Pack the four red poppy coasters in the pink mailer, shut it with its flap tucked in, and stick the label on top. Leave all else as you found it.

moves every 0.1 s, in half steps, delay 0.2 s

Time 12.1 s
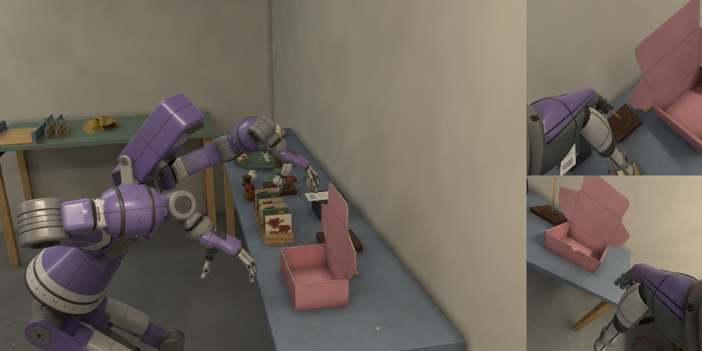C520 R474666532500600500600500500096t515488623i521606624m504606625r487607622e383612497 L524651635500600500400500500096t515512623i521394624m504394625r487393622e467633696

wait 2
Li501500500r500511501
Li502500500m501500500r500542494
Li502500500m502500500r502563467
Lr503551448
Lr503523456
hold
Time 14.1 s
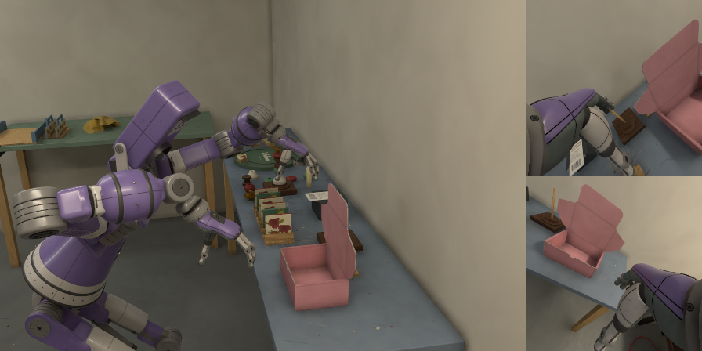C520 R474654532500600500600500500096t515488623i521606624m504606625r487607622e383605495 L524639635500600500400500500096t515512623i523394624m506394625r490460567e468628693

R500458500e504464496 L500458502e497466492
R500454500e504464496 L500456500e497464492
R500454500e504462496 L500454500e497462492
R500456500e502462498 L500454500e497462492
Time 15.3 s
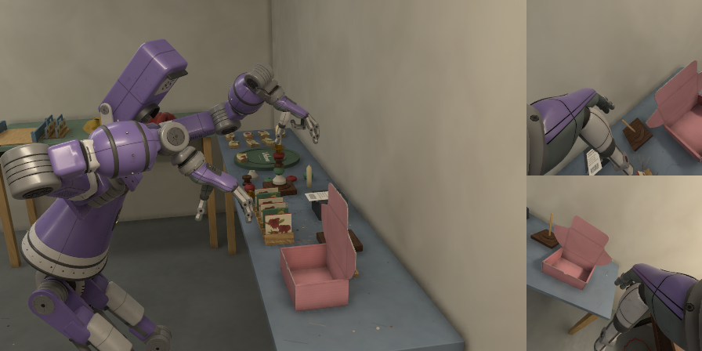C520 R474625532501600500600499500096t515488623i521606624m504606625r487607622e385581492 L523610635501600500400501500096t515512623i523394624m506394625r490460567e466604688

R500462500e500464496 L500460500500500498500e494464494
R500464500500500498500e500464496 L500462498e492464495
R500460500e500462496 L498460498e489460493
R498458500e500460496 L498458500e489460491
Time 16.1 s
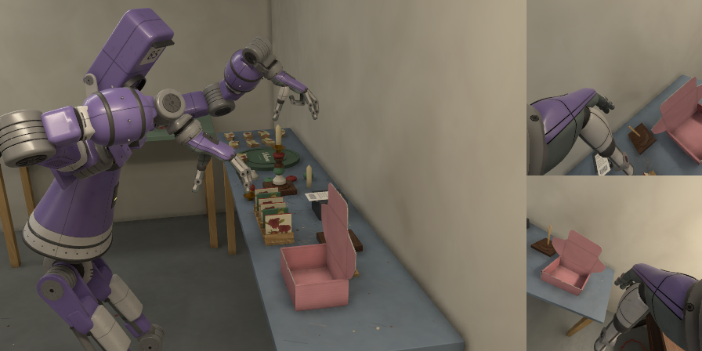C520 R473607532502600500600498500096t515488623i521606624m504606625r487607622e385563491 L523591635502600500400502500096t515512623i523394624m506394625r490460567e462586685

R502474500500500502500e500448504 L502478500500500502500e479468485
R502484500e502458504 L504490500e483480485
R502494500 L504498500e491494487
R502504500500500502500 L504510502500500502500e499508492
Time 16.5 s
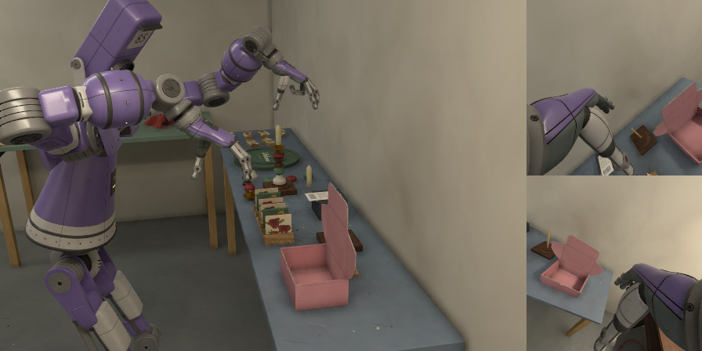C520 R474600532501600500600499500096t515488623i521606624m504606625r487607622e385553491 L523584635501600500400501500096t515512623i523394624m506394625r490460567e458578682

Le504506496
R500496500
hold
hold
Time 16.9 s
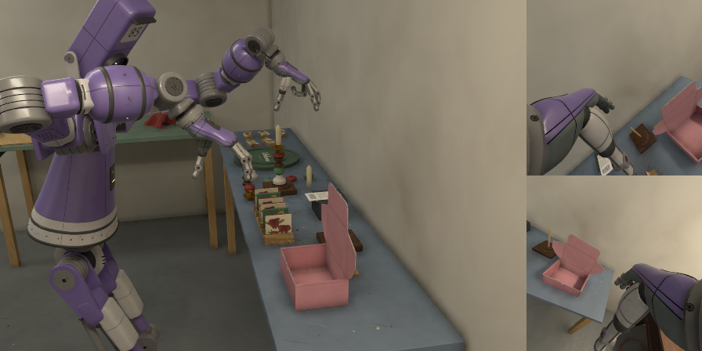C520 R474600532499600500600501500096t515488623i521606624m504606625r487607622e386549492 L524585635499600500400499500096t515512623i523394624m506394625r490460567e457579680

B501499501
B505495503
B512489506
B520483510
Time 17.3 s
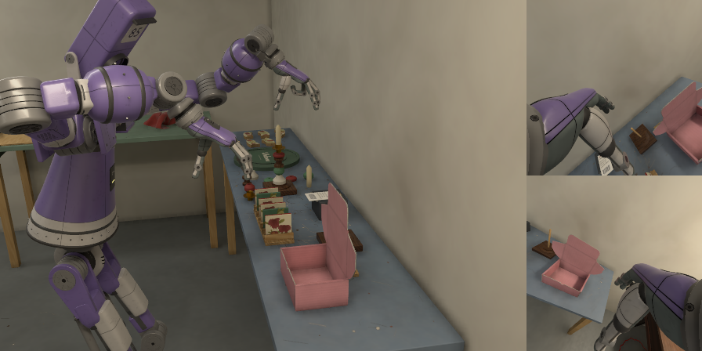C520 R474599532500600500600500500096t515488623i521606624m504606625r487607622e386549492 L524585635500600500400500500096t515512623i523394624m506394625r490460567e457579680

B527477513
B532472515
B535469517
B537468519
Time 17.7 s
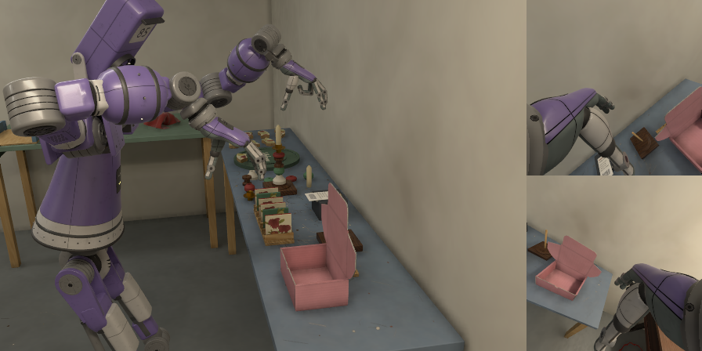C520 R484599528500600500600500503096t515488623i521606624m504606625r487607622e397549485 L531584632500600500400500497096t515512623i523394624m506394625r490460567e463579675

R500498500 B538467519
B537467519
B536469518
B532472516
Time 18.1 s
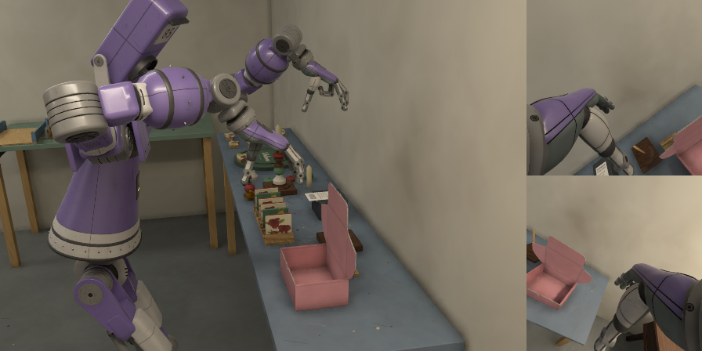C520 R505599520500600500600500508096t515488623i521606624m504606625r487607622e421549473 L546584626500600500400500492096t515512623i523394624m506394625r490460567e475579666

B527476514
L496498502 B521481511
B515487507
B507494504
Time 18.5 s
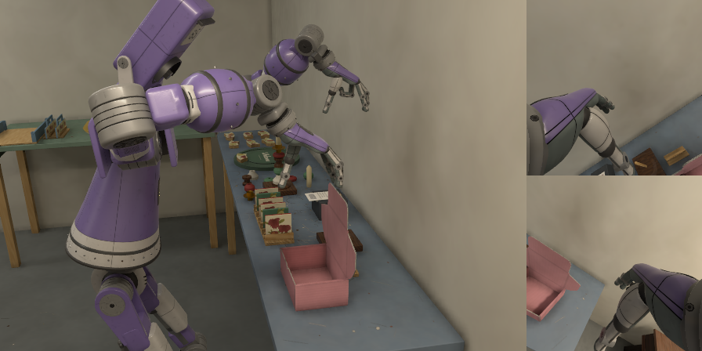C520 R523600515500600500599500513096t515488623i521606624m504606625r487607622e442549463 L559585623500600500401500487096t515512623i523394624m506394625r490460567e487579658

hold
hold
hold
hold
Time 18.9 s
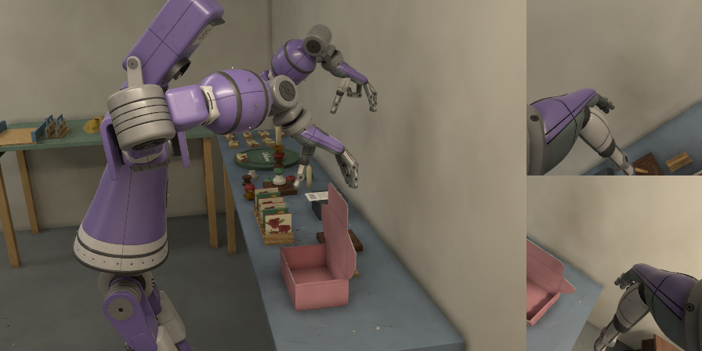C520 R530600513500600500599500515096t515488623i521606624m504606625r487607622e448549460 L564585621500600500401500485096t515512623i523394624m506394625r490460567e490579656

hold
hold
hold
hold
